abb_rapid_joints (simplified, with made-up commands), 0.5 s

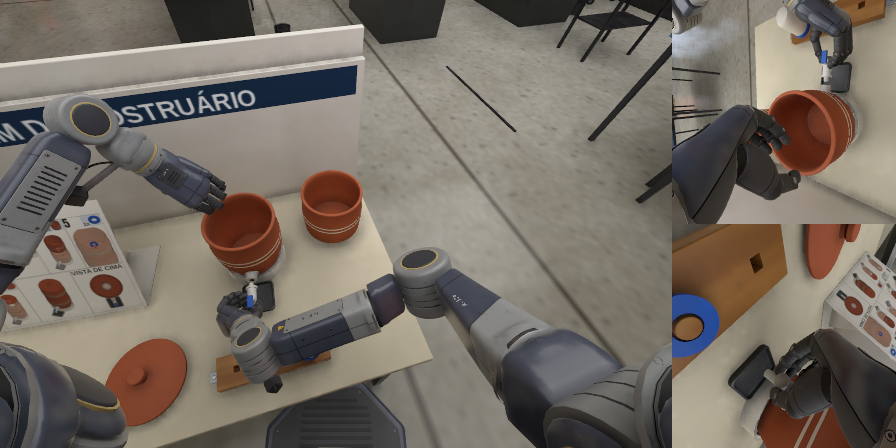R joints -21 48 -98 77 0 -63 3, 343 206 70, 79 -12 -61, -11 94 -33, 16, tips 15 31 124, 21 60 125, 3 63 125, -13 56 122, -27 58 109. L joints 63 71 -70 90 89 -91 -104, 499 293 282, 50 11 -86, 40 85 35, 36, tips 15 -21 124, 21 -72 125, 4 -72 125, -13 -73 122, -27 -75 109. Torso joints 626. Base. Head 0 54. Camera 106 2 737, 58 0 -81, 0 -100 0
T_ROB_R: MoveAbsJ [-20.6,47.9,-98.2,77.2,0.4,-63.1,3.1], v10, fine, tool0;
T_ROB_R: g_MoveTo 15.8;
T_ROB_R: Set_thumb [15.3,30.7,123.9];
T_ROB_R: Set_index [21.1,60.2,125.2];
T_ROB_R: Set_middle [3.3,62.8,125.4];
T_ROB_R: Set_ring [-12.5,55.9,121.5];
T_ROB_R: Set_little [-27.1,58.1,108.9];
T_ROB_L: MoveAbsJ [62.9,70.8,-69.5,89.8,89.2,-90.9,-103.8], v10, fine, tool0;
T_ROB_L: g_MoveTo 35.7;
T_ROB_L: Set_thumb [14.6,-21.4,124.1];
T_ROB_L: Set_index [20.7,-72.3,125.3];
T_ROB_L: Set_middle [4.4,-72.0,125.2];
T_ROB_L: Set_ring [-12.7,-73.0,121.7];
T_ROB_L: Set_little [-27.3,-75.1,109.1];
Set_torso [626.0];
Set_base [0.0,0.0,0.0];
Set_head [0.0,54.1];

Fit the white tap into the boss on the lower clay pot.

T_ROB_R: MoveAbsJ [-20.8,48.3,-97.6,76.0,0.9,-62.4,2.8], v20, fine, tool0;
T_ROB_R: g_MoveTo 1.2;
T_ROB_R: Set_thumb [14.8,42.7,120.6];
T_ROB_R: Set_index [20.8,54.3,122.3];
T_ROB_R: Set_middle [3.9,55.3,122.4];
T_ROB_R: Set_little [-27.2,58.1,108.9];
T_ROB_L: g_MoveTo 36.0;
T_ROB_L: Set_thumb [14.8,-21.3,124.1];
T_ROB_L: Set_index [20.4,-72.5,125.0];
T_ROB_L: Set_ring [-12.6,-72.2,121.7];
T_ROB_L: Set_little [-27.5,-75.4,109.0];
